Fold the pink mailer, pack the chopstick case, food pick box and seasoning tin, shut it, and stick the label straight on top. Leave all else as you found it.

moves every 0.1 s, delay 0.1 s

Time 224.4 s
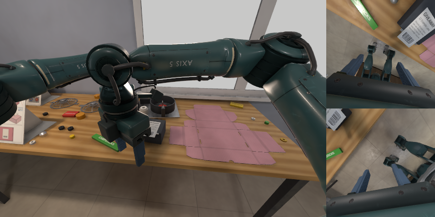C530 R480568300500600500578500438060e553513312 L462571342505596473598500521090e423523291 E488530

R500526500e500525501 L500527500e499525501
R500525499e500523501 L500525500e500524501
R500520500e501520500 L500519500e501521500
R500511500e501515499 L500511500e502514500
hold
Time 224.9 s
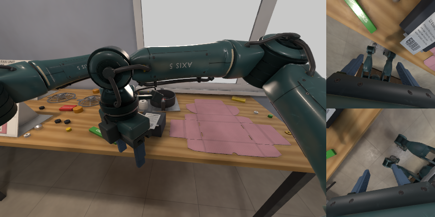C530 R480569300500600500578499438060e553513312 L462571342506596473598500521090e423524291 E488530

hold
hold
hold
hold
B500499499
B502496497
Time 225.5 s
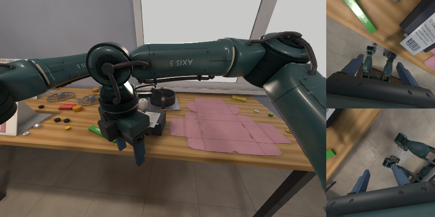C530 R480568300500600500578500438060e553514312 L462570342506596473598500521090e423524291 E488530

B504491494
B507486491
B508482488
B510478485
B512474483
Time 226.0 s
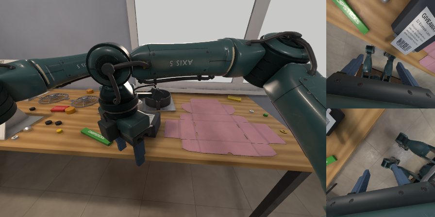C530 R480568300500600500578500438060e553514312 L462570342506596473598500521090e423524291 E488530

B514471481
B515468479
B515465477
B516463475
B517462474
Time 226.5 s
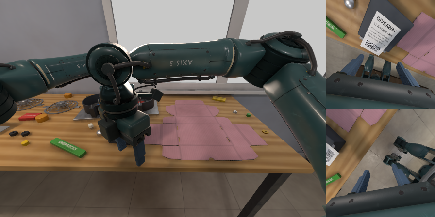C530 R480568300500600500578500438060e553514312 L462570342506596473598500521090e423524291 E488530

B517462474
B517461474
R500500500 B517462475
B516463475
B516465476
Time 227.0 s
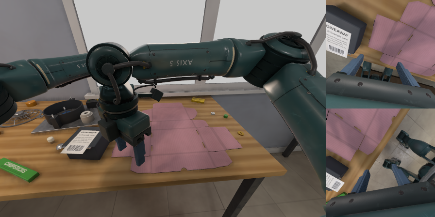C530 R480568300500600500578500438060e553514312 L462570342505596473598500520090e423524291 E488530

B515466478
B514469480
B512473482
B511477484
B509480486
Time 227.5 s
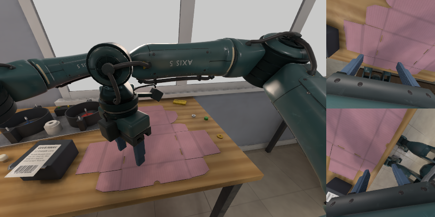C530 R480568300500600500578500438060e553514312 L462570342505596473598500521090e423524291 E488530

B507484489
B505489493
B503494496
hold
hold
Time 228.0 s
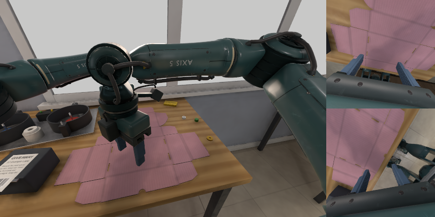C530 R480568300500600500578500438060e553514312 L462570342505596473598500521090e423524291 E488530

hold
hold
hold
R499512499501508501500
R498524499502515501500
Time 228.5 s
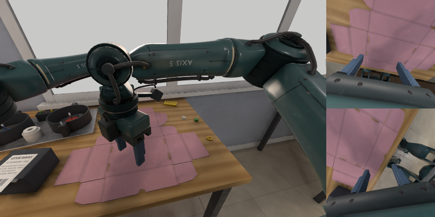C530 R480568300500600500578500438060e553514312 L462570342506596473598500521090e423524291 E488530

R497530499502518501500
R497529499501519501500 L500503500
R497529499501519501500 L500519498498500500500
R497529499502519502500 L500537496497500499500
R497529499502519502500 L500546496496500499500
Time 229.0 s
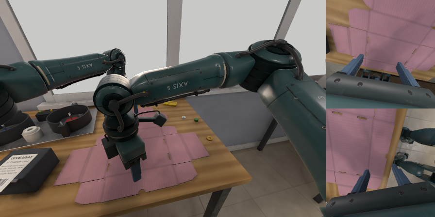C530 R478582300499600502555502416060e551517314 L462573342506596472598500520090e423526292 E488530

R497529499502518501500 L500545496497500499500
R497529499502518501500 L501541496497500500500
R497527499502517501500e490504501 L500536496496500500500
R499522499501511501500 L500529498496500499500
R500516499 L500523499497500499500
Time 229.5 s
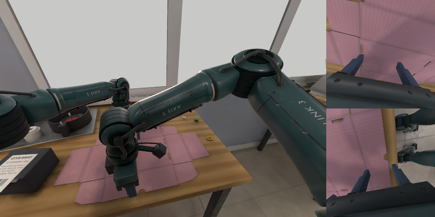C530 R477598299499600506524506403060e546521315 L463596340507594465598501521090e421538294 E488530

R500513500 L501518500497500499500
R500511500 L501514500497500499500
R500507500 L500511499498500500500
R500504501500500500500
hold
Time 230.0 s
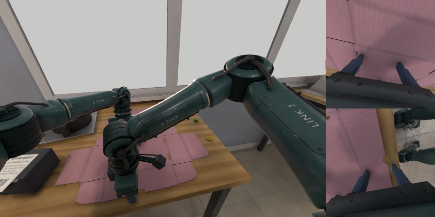C530 R476604299498600507520507402060e544524316 L462602340509592461598500521089e423543296 E488530

hold
R500503505 L500514500
R499502509 L500516500
R498502513 L500517500
R497502514
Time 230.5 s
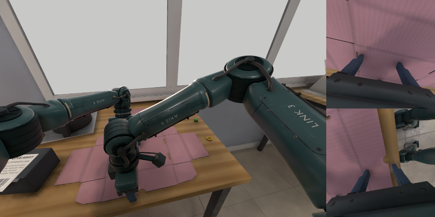C530 R476604301499600506521506402061e545524317 L462602340509592461598500521089e424544296 E488530

R498501510
R499500507
R499498507
R499495506
R499491506
R499488507
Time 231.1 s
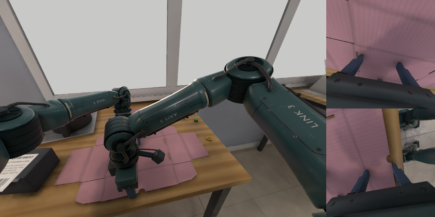C530 R476603302499600506521506402061e545524317 L462602340509591461598500521089e424544296 E488530

R498486509
R498484511
R497482514
R497482514
R500492502
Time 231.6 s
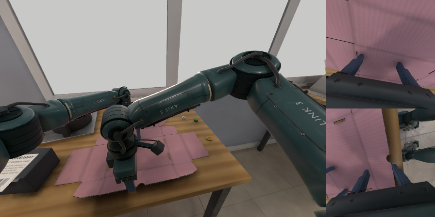C530 R476596304499600506521506402062e546521316 L462602341509591461598500521089e424544296 E488530

R503504488501501501494
R503518486
R501526496500500500495e492507501
R499519504
R498505509500500500494
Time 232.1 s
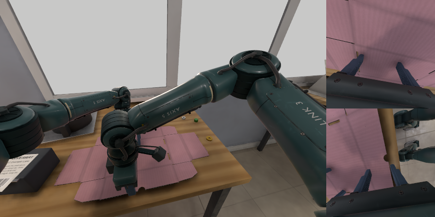C530 R476600301498600507520507402052e545522316 L462602340509591460598500521089e424544296 E488530

R498494510
R497489514501500502489
R496487515500500508500
R496488518499501515487 L501517497
R496492520498501519500
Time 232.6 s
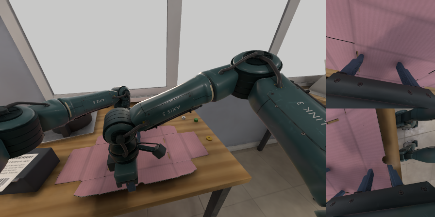C530 R476597302495600504521505402040e548522316 L462602341509592462598499521089e424543296 E488530

R495496523499502519487
R495500523500501516500
R497504520499501512500
R498504514498501510500
R498504512498500510492
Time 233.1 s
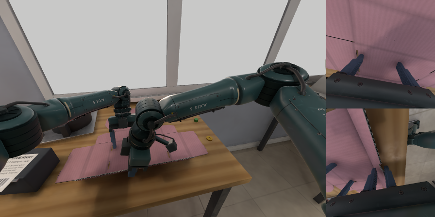C530 R475594308467594498519505402020e566528317 L462602341509592462598500521090e424543296 E488530

R498504510497500510500
R499505508495499509500
R499505508495499509500
R499505508495499508497
R499504506496499505500
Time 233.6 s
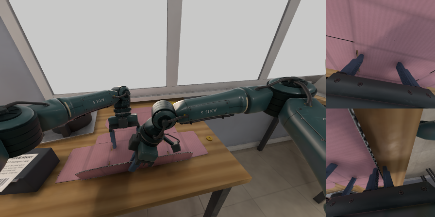C530 R474595311450586492519502402013e575537317 L462602341509592462598500521090e424543296 E488530

R500504503
hold
hold
R500503502500500500494
R500503502500500500494
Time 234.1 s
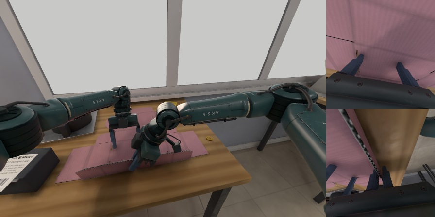C530 R474595312446584489520500402011e577539317 L462602341509592462598500521090e424543296 E488530

hold
hold
hold
hold
R501503497497500499490
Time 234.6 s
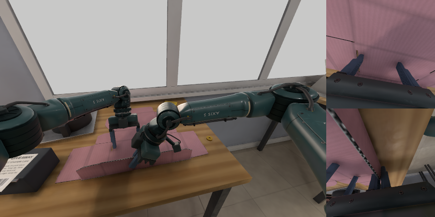C530 R474595313446583492520503402004e577539316 L462602341509592462598500521090e424543296 E488530

hold
R501503496496499498500
hold
hold
hold
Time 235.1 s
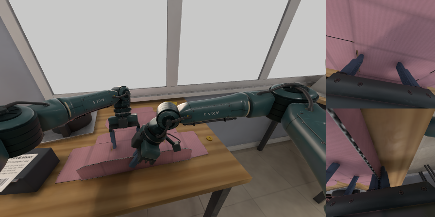C530 R474595313446583492520503402003e577539316 L462602341509592462598500521090e424543296 E488530

R501503499 L499502494502498498460
R500503502 L496488491506495496460e467484489
R500503503 L488475484508492495460e452474479
L479467478509492495460
L474468473509492495460
